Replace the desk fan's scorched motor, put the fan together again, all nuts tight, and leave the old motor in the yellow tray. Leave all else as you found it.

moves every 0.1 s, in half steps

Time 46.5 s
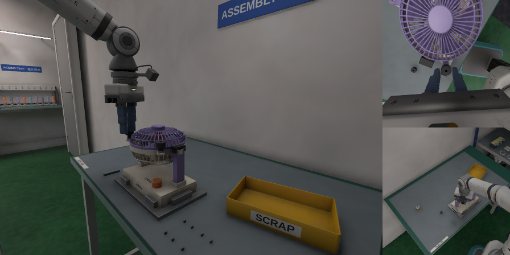C510 R456528381500600500459500409026e387430334

R503500503500624500500
R504500502500608500484
R500500500500524500500
R496500498500434500500
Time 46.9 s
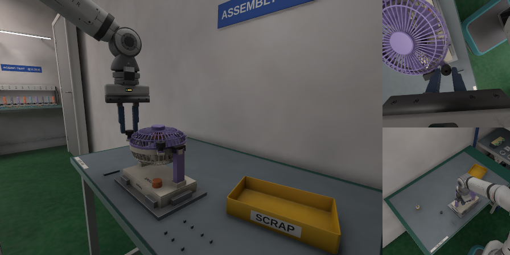C510 R456528381500600500413500450022e388430335

R497498497500386500500
R497498497500376500500
R498498495502376501500
R498498495502376501500
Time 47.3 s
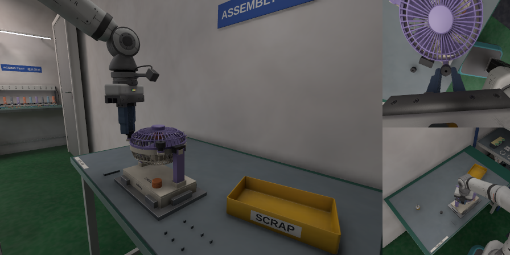C510 R456528381500600500481500402021e387430334

R500500496500376500500
R500498496500392500510
R500498500500474500505
R498500504500566500500
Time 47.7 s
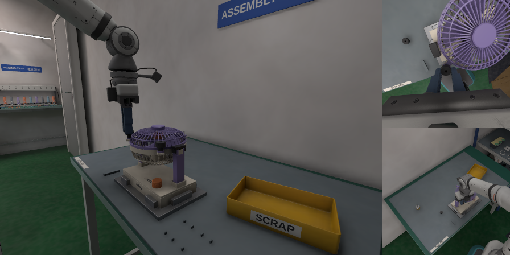C510 R456528380500600500541500409025e386429334

R498500504500614500500
R500500504500624500500
R502500505500624500500
R502500505500624500500
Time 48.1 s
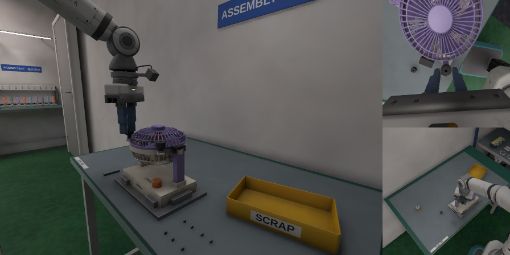C510 R456528381500600500459500409026e387430335

R503500503500624500500
R503498503501608498484
R502500501500526500500
R499500497500434500500
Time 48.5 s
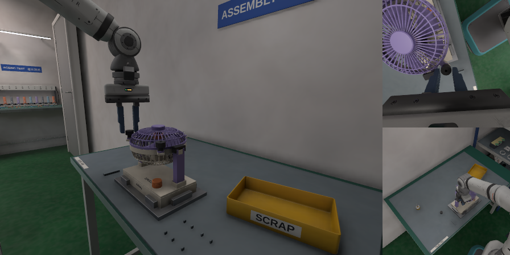C510 R456528382500600500413500450023e388430335

R497500497500386500500
R498498495500376500500
R498498495500374500500
R500500496502374501500
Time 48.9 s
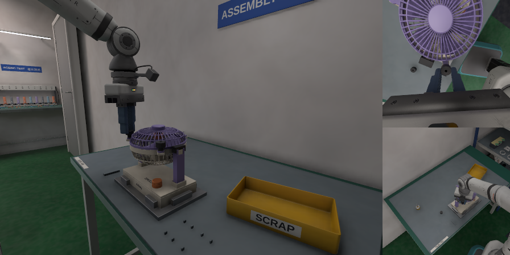C510 R456528381500600500481500402021e387430334

R500500494502376501500
R502500496502384501500
R501500498500426500500
R500500500500470500500
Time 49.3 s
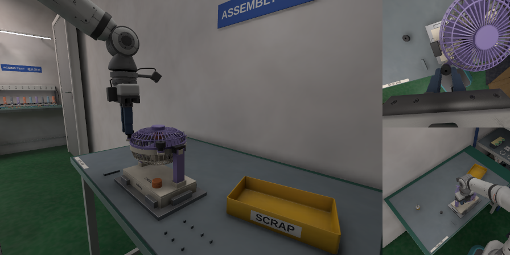C510 R456528380500600500553500415021e386429334

hold
hold
R499500502500550500510
R498500504500600500505
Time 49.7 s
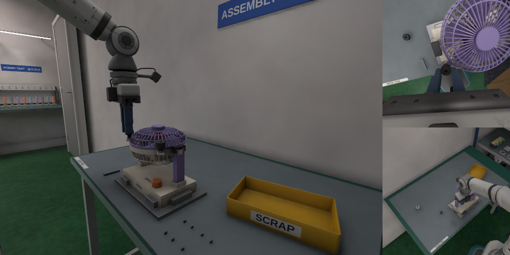C510 R456528380500600500545500411021e386429334

R500500506500624500500
R500498506500624500500
R502498505500624500500
R503500503500624500500
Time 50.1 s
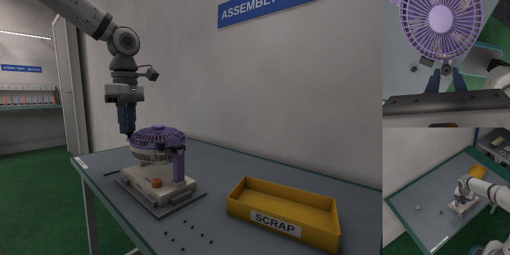C510 R456528381500600500459500409026e387430335

R503500503501624498500
R503500503501608498484
R500500500500526500500
R499500497500434500500
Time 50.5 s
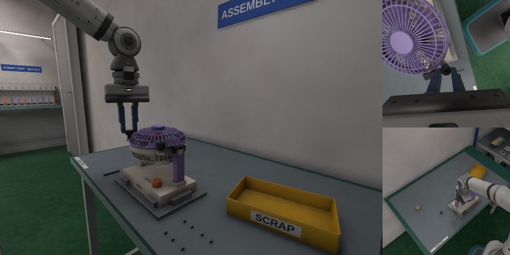C510 R456528382500600500413500450020e387430335

R497500497500386500500
R498500495499376502500
R498500495499376502500
R500500494500376500500
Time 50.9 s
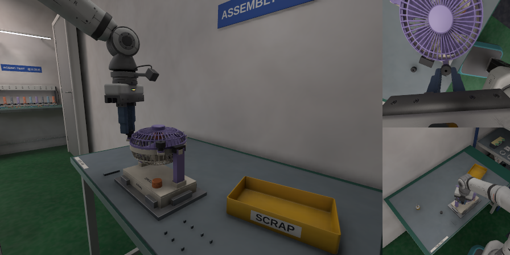C510 R456528381500600500481500402020e387430334

R500500494499376502500
R502500496499392502510
R500500500500474500506
R498500504500566500500
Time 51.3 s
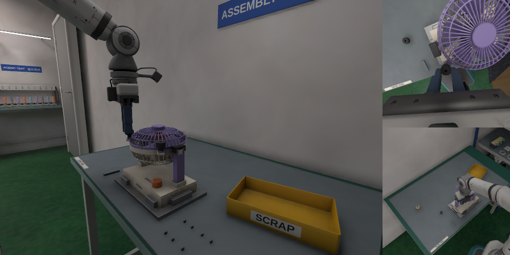C510 R456528380500600500541500409021e386429334

R500500504500614500500
R500500504500624500500
R500500504498624499500
R502500505498624499500
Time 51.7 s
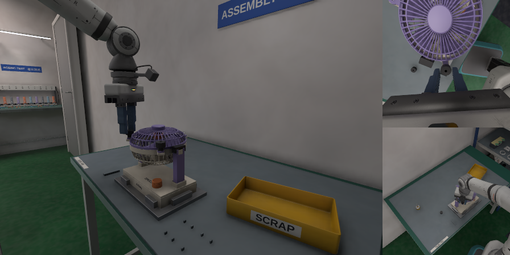C510 R456528381500600500459500409026e387430334

R505500504500624500500
R504498502501608498484
R500498500500526500500
R496500498500434500500
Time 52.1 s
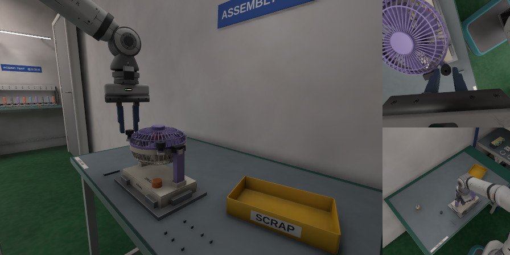C510 R456528381500600500413500450026e387430335

R497500497500386500500
R498498495500376500500
R498500495502376501500
R500500496501376503500
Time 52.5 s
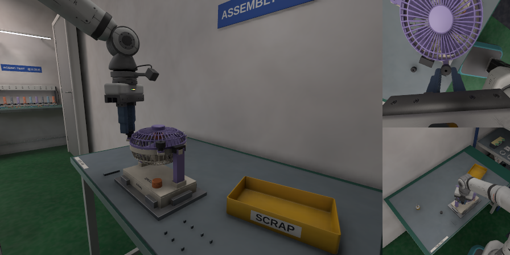C510 R456528381500600500481500402021e386429334

R500500496499376502500
R502500496500392500505
R501500498500474500500
R498500504500566500500
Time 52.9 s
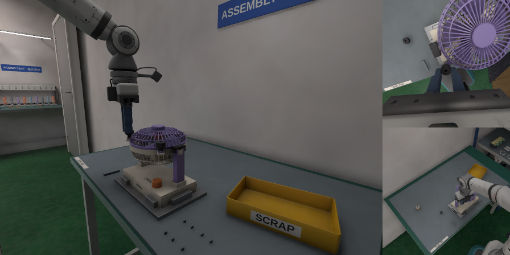C510 R456528380500600500542500409024e386429334

R500500506500614500500
R500500504500624500500
R500500504498624499500
R502500505498624499500
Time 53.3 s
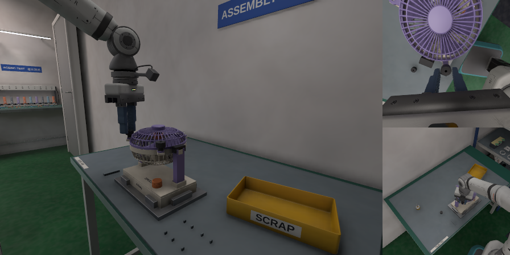C510 R456528381500600500459500409026e387430334

R503500503501624498500
R504500502501608498484
R500498500500526500500
R498500499500434500500
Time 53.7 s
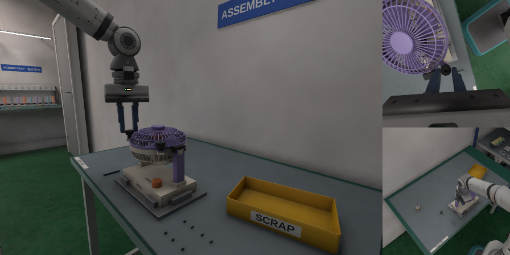C510 R456528381500600500413500450022e387430335

R497500497500386500500
R497500497500376500500
R498500495499376502500
R498500495501376503500
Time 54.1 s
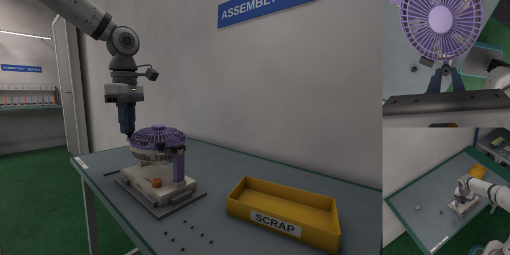C510 R456528381500600500481500402021e387429334

R500500496501376503500
R502500496500390500510
R500500500500474500505
R499500502500566500500
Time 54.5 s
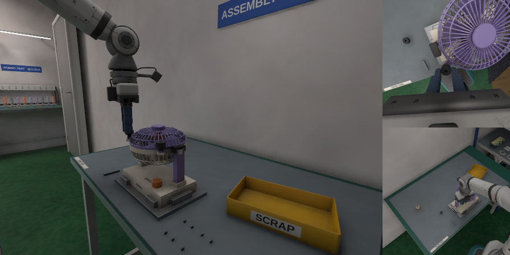C510 R456528380500600500542500409026e386429334

R500500504500614500500
R500500504500624500500
R500500504500624500500
R502500505500624500500
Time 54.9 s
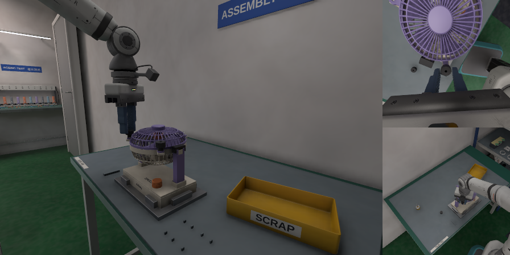C510 R456528381500600500459500409026e387430334

R502500505498624499500
R503500503498608499484
R500498500500526500500
R499498497502434501500
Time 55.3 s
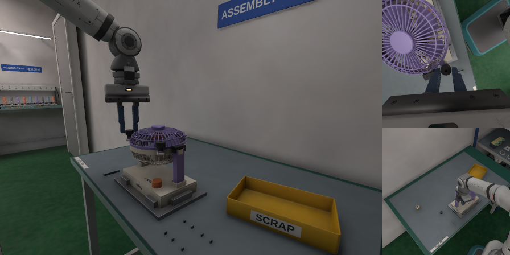C510 R456528382500600500413500450022e388430335

R497498497502386501500
R498498495500376500500
R498498495500376500500
R500498494502376501500
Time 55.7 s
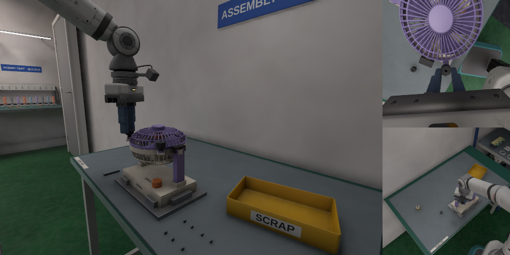C510 R456528381500600500481500402021e387430334

R500498494502376501500
R502498496500392500510
R500498500500474500505
R500498504500566500500
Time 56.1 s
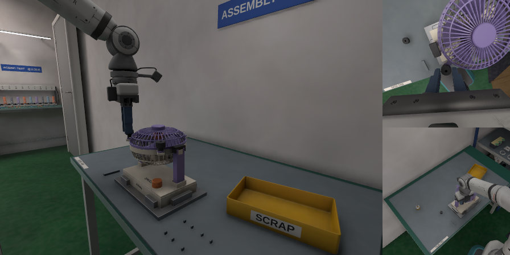C510 R456528380500600500542500409027e386429334

R500500504500614500500
R500502504500624500500
R500500504501624498500
R500500504501624498500
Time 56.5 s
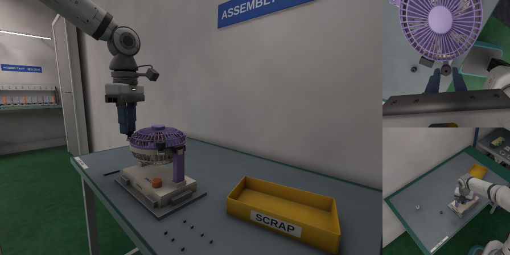C510 R456528381500600500459500409026e387430334

R503500503500624500500
R504500502500608500485
R502500501500526500500
R496498498500434500500
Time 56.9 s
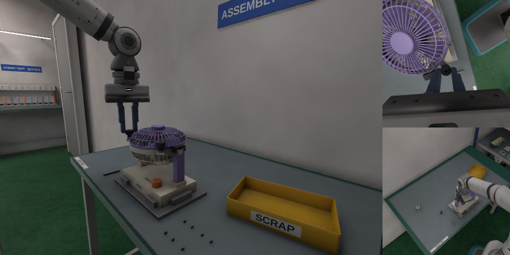C510 R456528381500600500413500450021e387430335

R497498497500386500500
R497498497500376500500
R498498495500376500500
R498498495500376500500
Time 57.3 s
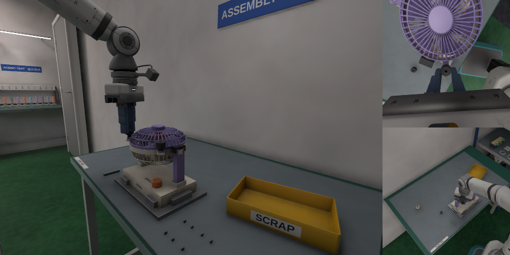C510 R456528381500600500481500402020e387430334

R500498496499376502500
R500498496499384502500
R499498497499424502500
R501498498500470500500
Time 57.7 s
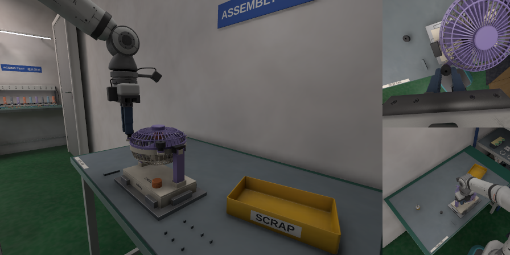C510 R456528380500600500554500416020e386429334

hold
hold
hold
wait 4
R497498501500550500510
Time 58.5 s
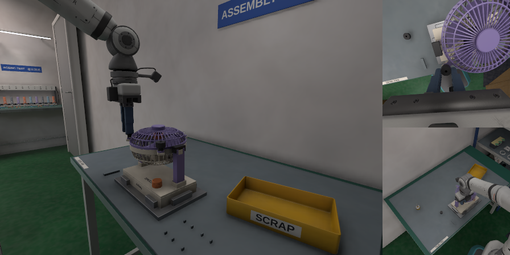C510 R456528380500600500553500415020e386429334

R498498504500600500506
R498498504500622500500
R500498504500624500500
R500500504500624500500
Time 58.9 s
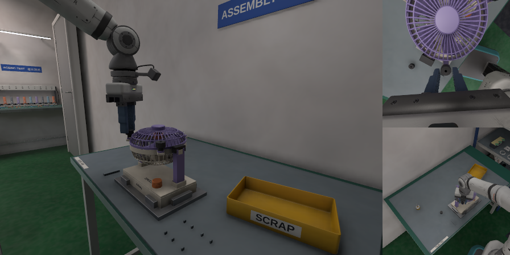C510 R456528381500600500469500405026e387429334

R502500505500624500500
R503500503498624499500
R503500503498608499484
R500500500500526500500
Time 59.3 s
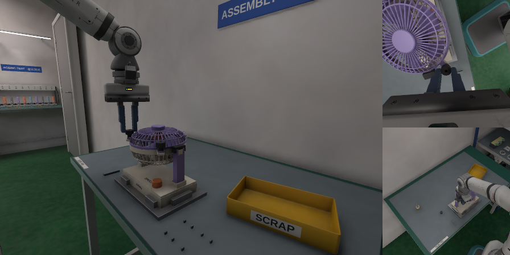C510 R456528381500600499411500454020e387430335

R498498499502434501500
R497498497502386501500
R498498495500376500500
R498498495500376500500
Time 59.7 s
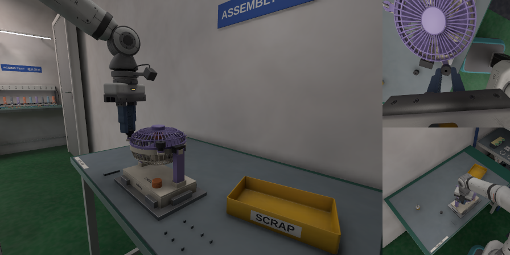C510 R456528381500600500470500405020e387430334

R498498495500376500500
R500498494502376501500
R502498496502392501510
R501498498500474500506
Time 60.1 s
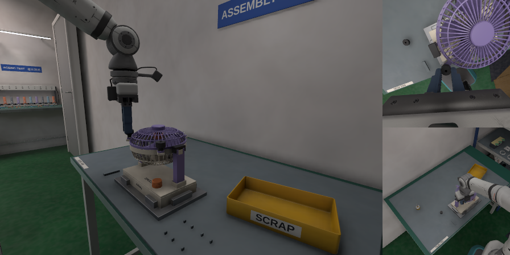C510 R456528380500600500546500411019e386429334

R499500502500566500500
R498500504500614500500
R500500506500624500500
R501500507498624499500
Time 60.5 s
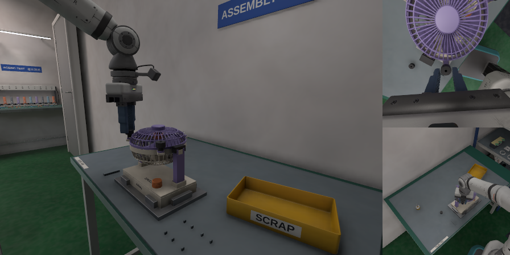C510 R456528381500600500469500405026e387429334

R502500505498624499500
R503500503500624500500
R504498502501608498485
R502498501500526500500
